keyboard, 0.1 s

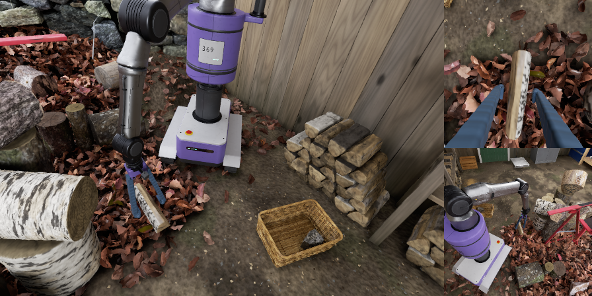R -240 1011 740, 10 99 8, -79 13 -60, 102. Camera 1100, 8 63 77, 99 -12 0

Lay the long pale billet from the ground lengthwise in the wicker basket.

-
